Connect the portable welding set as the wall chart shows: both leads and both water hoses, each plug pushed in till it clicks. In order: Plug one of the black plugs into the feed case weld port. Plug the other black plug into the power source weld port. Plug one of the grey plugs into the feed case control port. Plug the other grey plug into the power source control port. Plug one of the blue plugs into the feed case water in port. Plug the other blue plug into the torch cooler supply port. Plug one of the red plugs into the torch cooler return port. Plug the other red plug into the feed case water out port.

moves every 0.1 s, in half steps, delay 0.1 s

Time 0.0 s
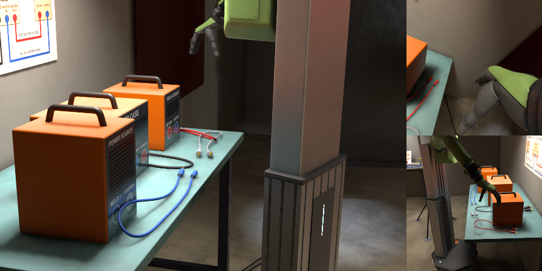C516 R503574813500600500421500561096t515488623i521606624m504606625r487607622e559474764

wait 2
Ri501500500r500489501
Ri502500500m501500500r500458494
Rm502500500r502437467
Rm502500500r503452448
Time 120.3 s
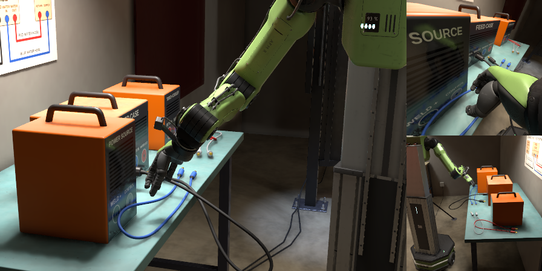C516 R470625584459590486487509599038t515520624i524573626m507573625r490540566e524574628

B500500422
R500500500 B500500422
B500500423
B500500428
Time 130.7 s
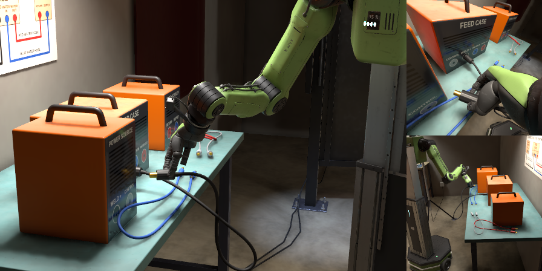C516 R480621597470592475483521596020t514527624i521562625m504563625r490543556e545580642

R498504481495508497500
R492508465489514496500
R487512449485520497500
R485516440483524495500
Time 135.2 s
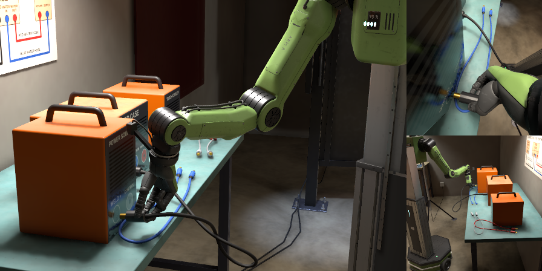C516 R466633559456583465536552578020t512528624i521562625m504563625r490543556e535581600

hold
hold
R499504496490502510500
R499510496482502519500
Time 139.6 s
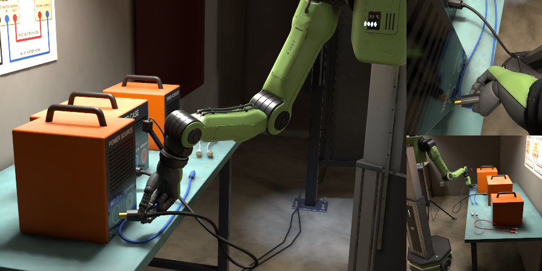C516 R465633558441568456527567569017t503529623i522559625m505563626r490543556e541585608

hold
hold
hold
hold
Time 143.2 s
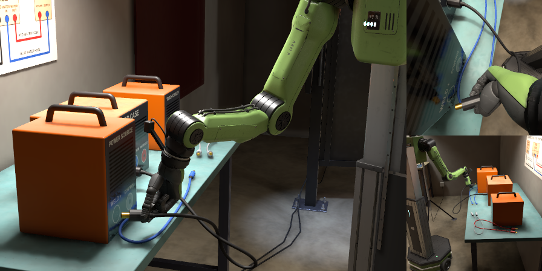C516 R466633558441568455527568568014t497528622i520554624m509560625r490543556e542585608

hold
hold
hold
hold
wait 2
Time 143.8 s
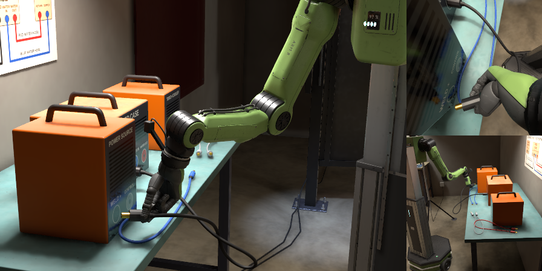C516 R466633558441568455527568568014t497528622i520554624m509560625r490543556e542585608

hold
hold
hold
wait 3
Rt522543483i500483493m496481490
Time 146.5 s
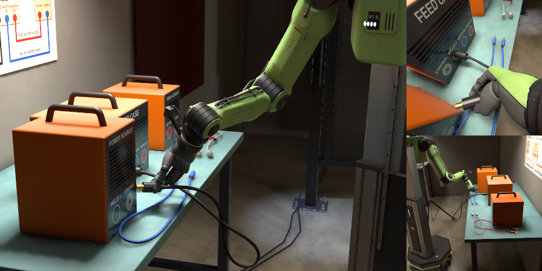C516 R469632602437571468509548587014t497529622i521555625m504561626r490543556e547579646

hold
hold
hold
hold
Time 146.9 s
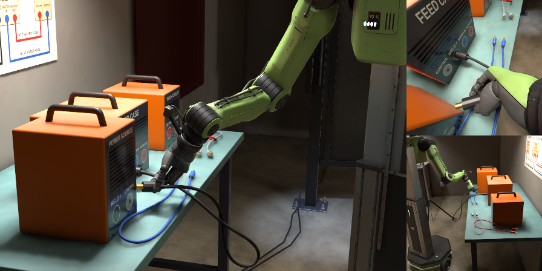C516 R469631602437571468509548588014t497529622i521555625m504561626r490543556e547579646

R497500493
R495500484499500498500
R496500480497500497500
R501500482
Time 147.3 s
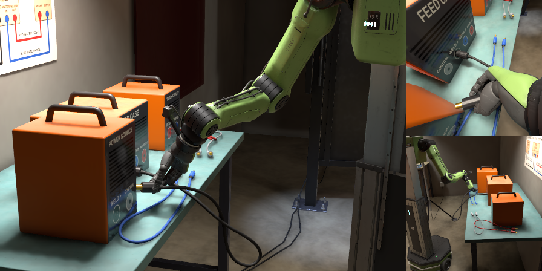C516 R468632600437571468509548587014t497529622i521555625m504561626r490543556e546579645

R502500483499500498500
R502498480497500497500
R501500479
R498500476496498498500
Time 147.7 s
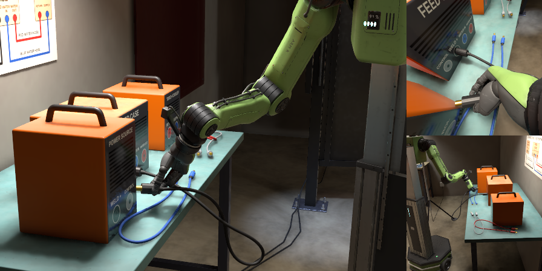C516 R469632598439572468511548587015t500529623i521558626m503562627r490543556e546581642

R497500477
R495498478
R492500481499498498500
R491500482
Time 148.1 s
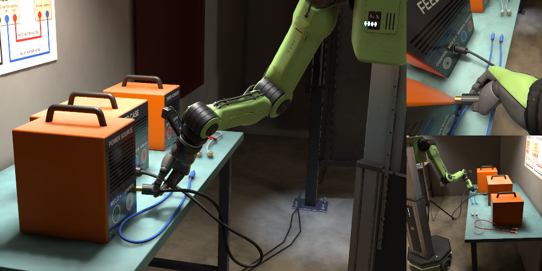C516 R470632596439572467512549586017t505530624i521561626m503562627r490543556e547582640

R492500483t514542481i498474489m502477487
hold
hold
hold
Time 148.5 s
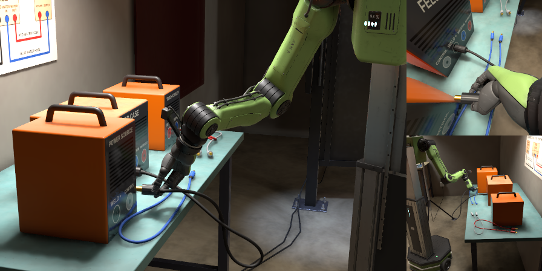C516 R470632595440573467512549586017t506530624i524561627m504562627r490543556e547582639

Rt511537485i495477491m501479489
Rt510534487i496478492m501480490
Rt510531489i497479493m498481491
Rt508529490i497480493
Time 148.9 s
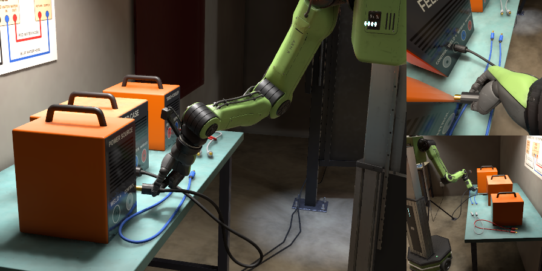C516 R470632595440573467512549586016t507531624i524562627m511563627r490543556e546582639

Rt508527491m496482491
Rt508525492m499483492
Rt508525492i496480493m500484492
Rt508524492
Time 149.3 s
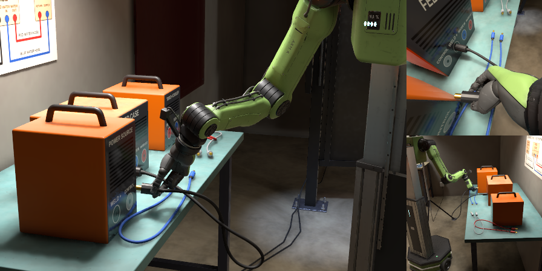C516 R470632594440573467512549586015t507532624i525563627m506562627r490543556e546582639

Ri496479492m499485493
hold
Rt508523492i496481493
Rm500486493
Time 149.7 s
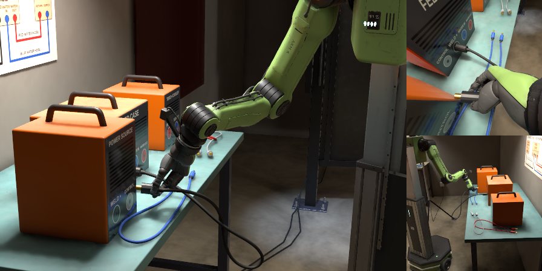C516 R470632594440573467512549586015t508532624i525562627m505561627r490543556e546582639

hold
R492496496498496504500i495480493
R490494500499496506500
R490494510499498506500t509524492i496482494
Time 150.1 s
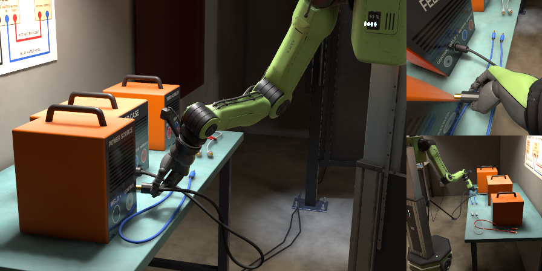C516 R469632595440572466510549586015t507532624i525563627m506561627r490543556e547582639

R494498521502500506500
R498500517
R502500509
hold
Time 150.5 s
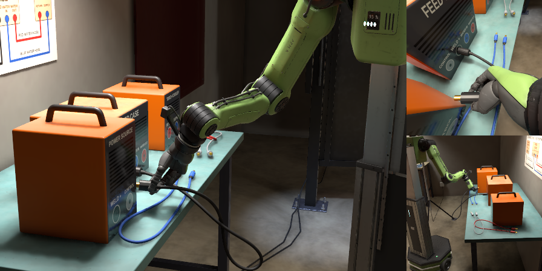C516 R468631598438571466509549587014t507532624i524561627m506561627r490543556e546580643

hold
hold
hold
Rt505515494m500497499
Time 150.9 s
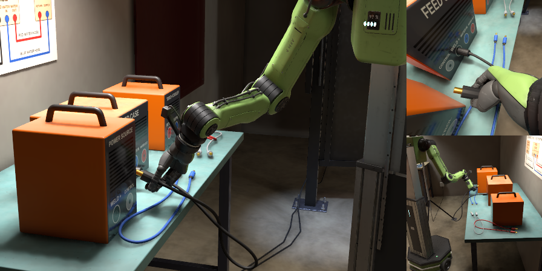C516 R468631598438571466509549587000t512540622i523555625m505551622r490543556e546580643

hold
Rt505510497i499492497m501500500
Rt505512496i499491497m500499499
Rt505515495i498490496m500498499
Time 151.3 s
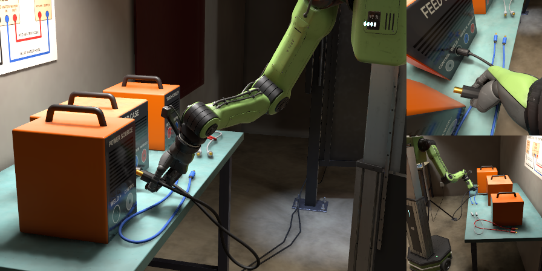C516 R468631598438571467509549587000t512539622i524556625m506551622r490543556e546580643

Rt505517494i497489496m499496498
hold
Ri498489496
hold
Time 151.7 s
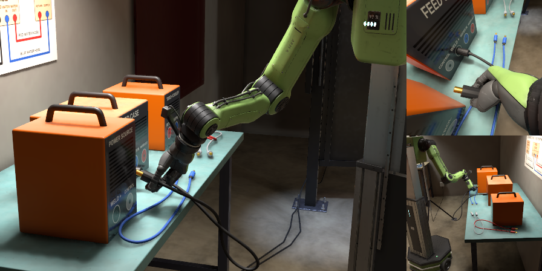C516 R468631598438571467509549587000t512540622i523556625m505550622r490543556e546580643

Rt505518493i498487495
Rt507529485i496482492m500491495
Rt507532483i496481491m500490494
Ri497480491
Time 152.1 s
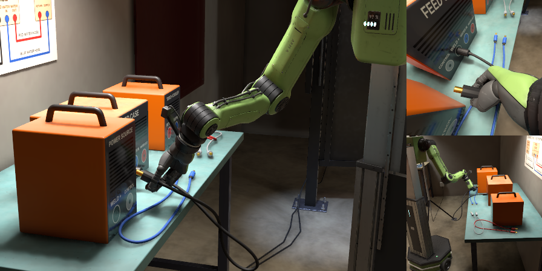C516 R468631598438571466509549587000t513541622i521555625m506549622r490543556e546580643

hold
Rt505525487i502483493m500493496
Rt504520491i502486495m501495498
Rt503513496i502490497m501499500r500501499
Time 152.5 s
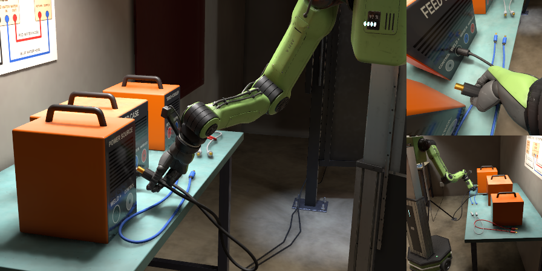C516 R468631598438571467509549587000t514543621i521554624m504548621r490543556e546580643

Rt502510497i500491497m501501500
Rm500499500
R498498501t502511496
Rr500499501
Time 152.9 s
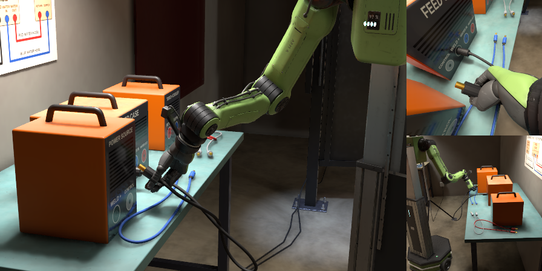C516 R468631598438571466509549587000t515542622i524552624m505550622r490544555e546580643

Ri498493498
hold
hold
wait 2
R503488516507498499500
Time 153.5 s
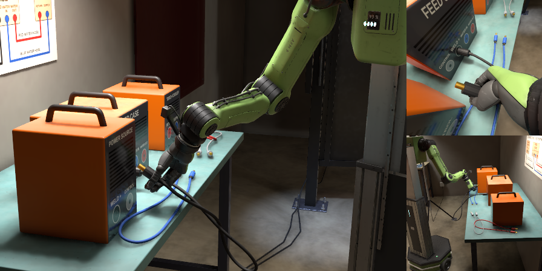C516 R468631598438571467509549587000t515542622i524553625m505550623r490543555e546580643

R505476532516496497500
R505464547525496496500
R500458557529496495500
R491456559530498496500t502513495i498491496m500497498
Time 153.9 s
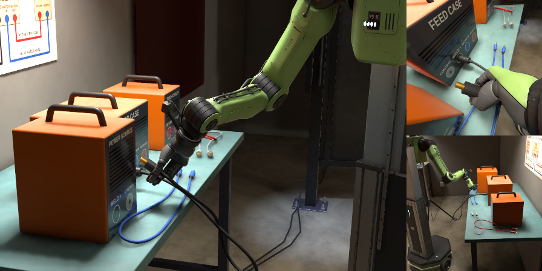C516 R469626606441576475508537593000t515542622i524553625m505550623r490543556e544576648

R487456557530498496500t502517493i497489495m500496497
R485464545523498497500t502513495i498491497m500497499
R488474533516500497500t502511496i499493497m500499499
R494486518509500498500i499492497
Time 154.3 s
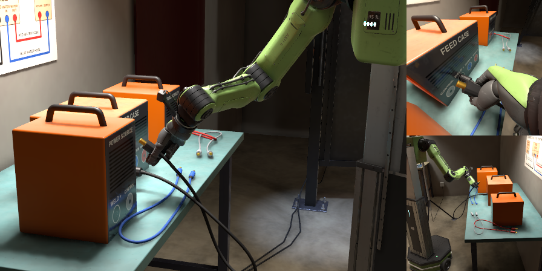C516 R466618617443581488506519598000t515543622i523553625m505549622r490543556e539572652

hold
Rt502514494i497491497m500496498
R500498500t502518492i497489495m500494497
Rt503523489i496486494m500492496 B499500501
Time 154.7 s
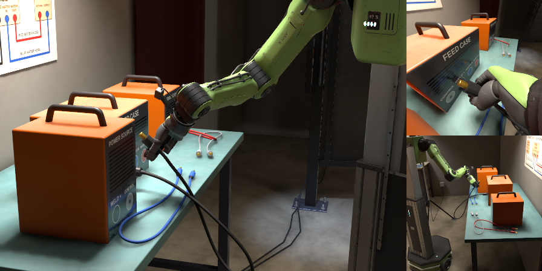C516 R466617618443582490507516598000t515543622i524552625m505550622r490543556e538571653

Rt504526487i496484493m499491495 B494500510
R500498500500500500500t504528484i496483492m499490494 B484500527
R503498500i498481491 B473499546
R506496501t506527485 B465498561
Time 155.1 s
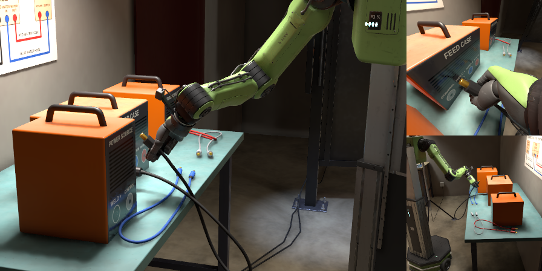C516 R467617616444582489504516599000t514545621i519553625m503547621r490543556e539571653

B461497567
Rt505526486 B462497564
B467498554
B476499539
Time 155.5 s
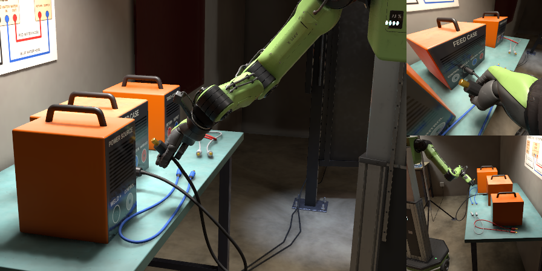C516 R476617601446582479486516598000t515545621i522553625m504547621r490543556e539571649

Rt505526485 B487499522
R498502496
R498502496t505526485
hold
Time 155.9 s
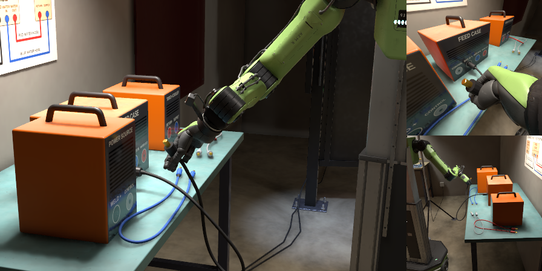C516 R480617595448582475478516596000t515547621i522552625m504547621r490543556e540571648

hold
hold
hold
hold
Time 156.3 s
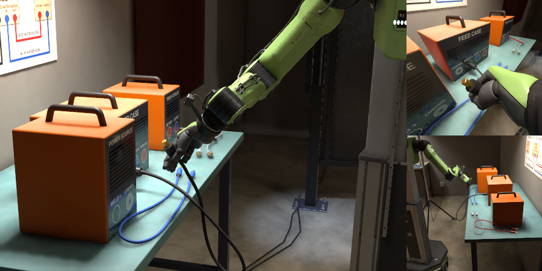C516 R480617595448582475479516596000t515547621i522552625m504547621r490543556e540571648

hold
B500500500
R500510500e500510500
R500526500e500528500
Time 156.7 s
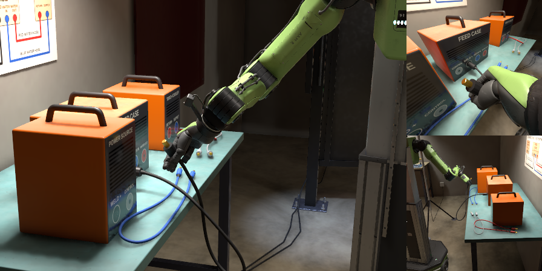C516 R480617595448582475479516596000t515547621i522552625m504547621r490543556e540572648

R502544499e502542499
R502554499e502548499
R500556500e502548499
R500552500e502548499
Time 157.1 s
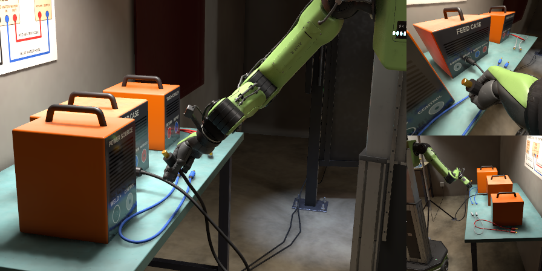C516 R480625595448582475479516596000t515547621i522552625m504547621r490543556e540579648

R502546499e500546500
R502536499e498542501
R500520500e496530502
hold
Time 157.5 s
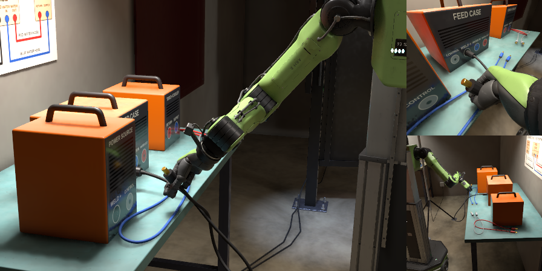C516 R480635595449582475479516596000t515547621i522552625m504547621r490543556e540589648

hold
R500500500
hold
hold
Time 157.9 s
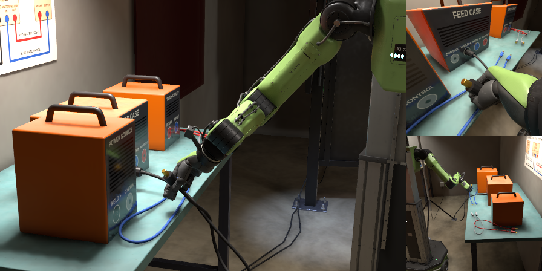C516 R480636595448582476479516597000t515547621i522552625m504547621r490543556e540590648

hold
hold
R497500503
R488502512503498503500
R476504521506496504500
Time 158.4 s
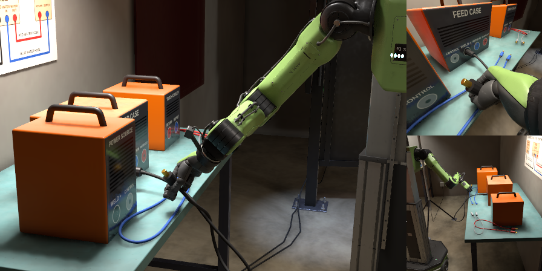C516 R480636595448582476479516597000t515547621i522552625m504547621r490543556e540590648

R464506528510494504500
R456504534510494504500
R452502535511494506500
R449502534510494504500i497481491
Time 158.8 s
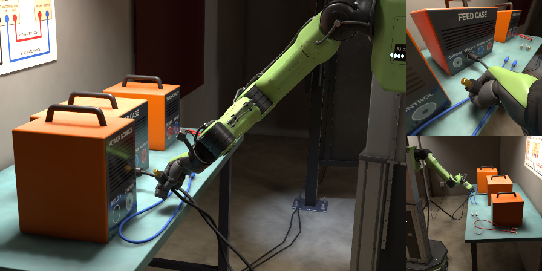C516 R473637600448583479475509597000t515547621i522552625m504546620r490543555e537587650

R449502532510494504500
R445504530510494502500
R446510521
R448516511502498499500
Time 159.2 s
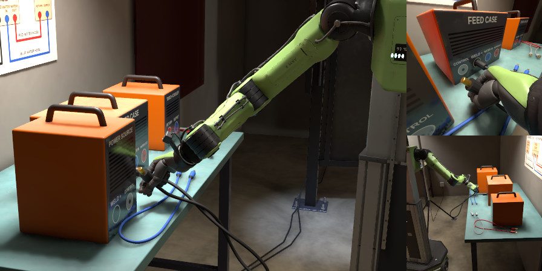C516 R463638607447583484472501596000t516548620i524552625m505544619r490542554e534584651

R460520504499498498500
R475520502499498498500
R488512503497500499500
hold
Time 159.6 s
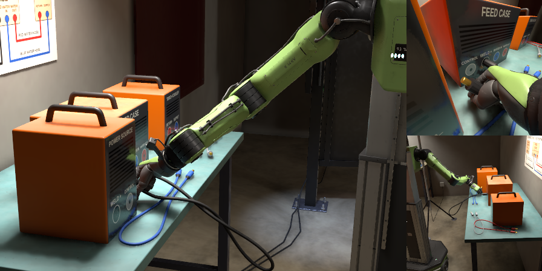C516 R454642607449584484471501596000t516548620i524552625m505544619r490542554e532585646

R497500503m500495497
R498500505499498503500
hold
R498498505t503525485i494481491m499494497
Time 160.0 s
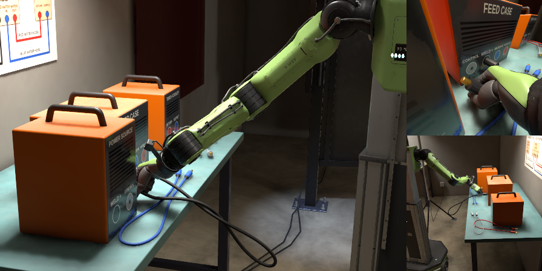C516 R454643607449585484471501596000t517548620i525552625m506544619r490542554e532585645

hold
hold
hold
hold
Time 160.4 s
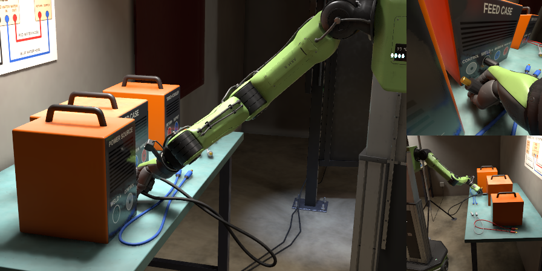C516 R454643607449585484471501596000t517548620i525552625m505541619r490542554e532585645

hold
R498502501500500500500
hold
R498500501
hold
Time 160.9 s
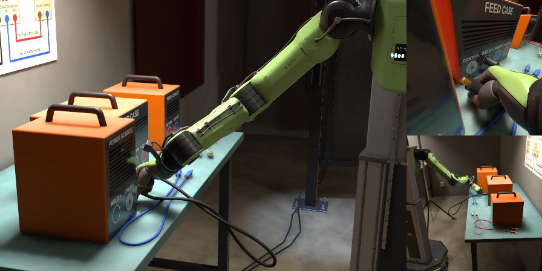C516 R454644607450585484472501596000t517548620i525552625m505541618r490542554e532586644

hold
R500498504t502518490i495487494m500501500r500500503
Rt500497500i498502499m501516505r500499507
Rt499476504i500519501m501525506r500498507
Rt498470505i500515500m501528506r500499511
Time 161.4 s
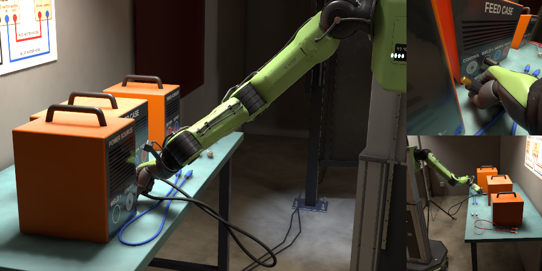C516 R454643607450585484472501596000t517548620i524558625m505548620r490540556e532586644

Rt498471503i500516499m501520503r500501509
Rt499488501i500510499m500511501r500501506
Rt500498500i500504500m500506501r500500501
Ri500499500m500502500
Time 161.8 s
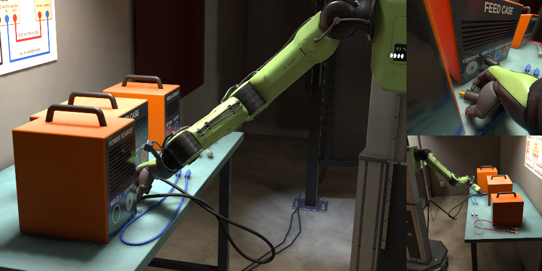C516 R454643607450585484471501596043t515517624i524576625m506574625r490541567e532585645

Rt500502500m500499500
Ri500498500
hold
hold
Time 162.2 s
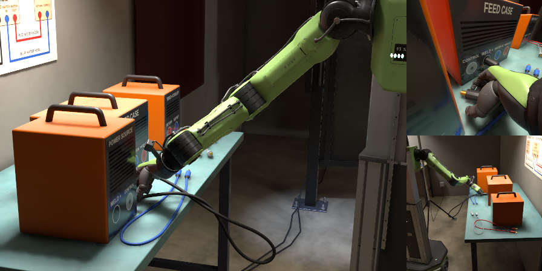C516 R454643607449585484471501596041t515519625i524575625m506575625r490540566e532585645

hold
hold
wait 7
R500498504506496498500
R499498507511492495500
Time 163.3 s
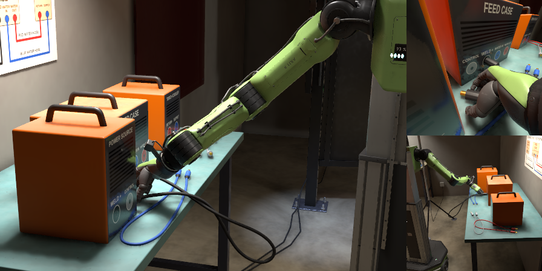C516 R454643607450585484471501596040t515519625i524574625m506574625r490540566e532585645

R499498509516488491500
R501500508519488488500
R501500508520488485500
R503500507520488485500
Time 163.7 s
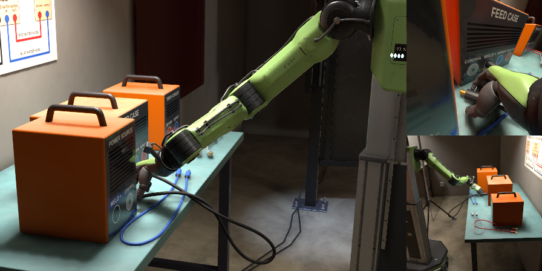C516 R454643609456589489464494593040t515519625i524574625m506574625r490540566e531585645

R502500506516488487500
R502498504511492491500
R501498502507496495500
hold
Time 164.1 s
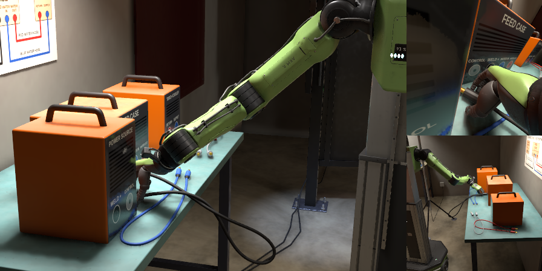C516 R455643611465594496456487589040t515519625i524574625m506574625r490540566e531584644

hold
Rt500505500i500496500m500496500
Rm500495500
Rt500505500i500495500m500495500
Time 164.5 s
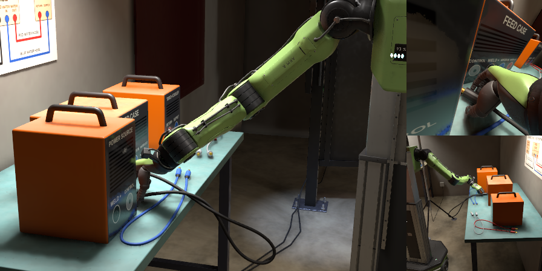C516 R455643611466594497455486588038t515520625i524573625m506573625r490540566e531584644

Rt500505500i500495500m500495500
Rt500505500i500495500m500495500
Rt500505500i500495500m500495500
Rt500500499i499500500m500495500
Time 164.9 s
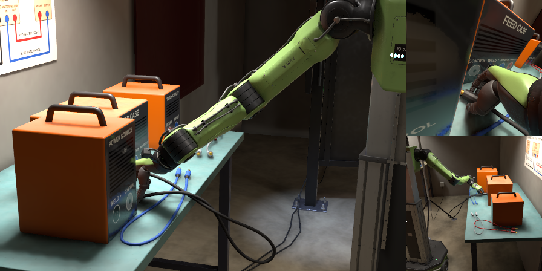C516 R455643611466594497455486588026t515526625i524568625m506566625r490540566e531584644

Rm500495500
Rt501510498i499495499m500497499
Rt502526492i499487496m499491495r500500497
Rt504537485i498481494m499485492
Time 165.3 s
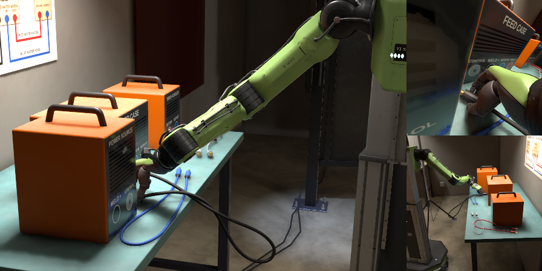C516 R455643611466594497455486588022t515528624i523567625m506563626r490540566e531584644

Rt504538483i498480493m499482491r500500497
Rr500500497
Ri497480493r500500497
Rr500500497
